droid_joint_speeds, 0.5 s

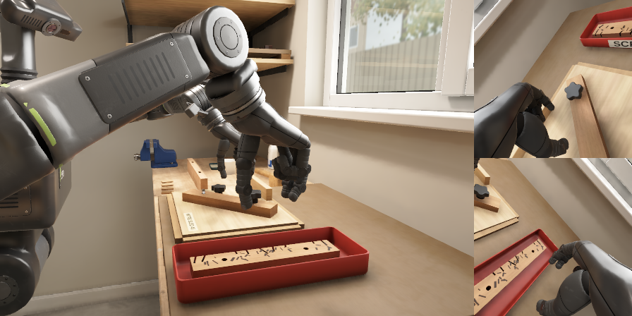R joints 134 89 -104 115 -88 78 -165, 404 -405 195, 0 0 -100, 98 20 0, 63, tips 15 8 124, 24 85 126, 6 85 125, -10 40 66, -21 39 59. L joints 104 21 -88 101 72 -68 51, 489 -44 138, 1 0 -100, -83 56 -1, 35, tips 15 -12 124, 15 -80 125, 6 -44 73, -10 -41 65, -21 -39 58. Torso joints 258. Base. Camera 203 -804 332, 35 92 -18, 94 -35 0

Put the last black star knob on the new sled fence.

[0.00, 0.00, 0.00, 0.00, 0.00, 0.00, -0.01, 0.34, 0.000, 0.000, 0.000, 0.000, 0.000, 0.000, 0.000, 0.000, 0.000, 0.000, 0.000, 0.000, 0.000, 0.000, 0.000, -0.02, 0.44, 0.03, 0.39, -0.04, -0.08, 0.10, 0.64, 0.000, 0.000, 0.000, 0.000, 0.000, 0.000, 0.000, 0.000, 0.000, 0.000, 0.000, 0.000, -0.001, 0.000, 0.002, 0.000, 0.000, 0.000, 0.000]
